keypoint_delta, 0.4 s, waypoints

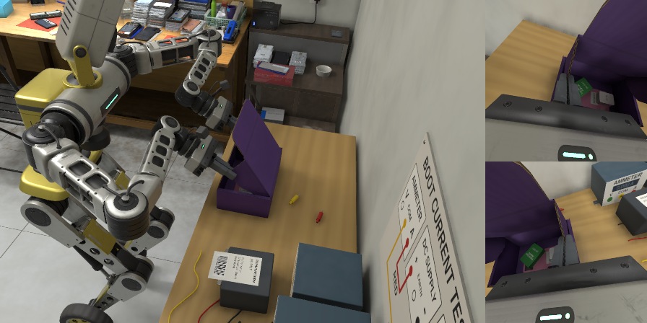R 8 744 827, 84 51 -20, -24 3 -97, 2. L 48 745 1025, 85 50 -15, -15 -3 -99, 2. Base. Camera 878, 3 65 76, 100 -5 0

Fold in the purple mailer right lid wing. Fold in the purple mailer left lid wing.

R497506501501496495503496504 L498505500498495478505497522 B500500500
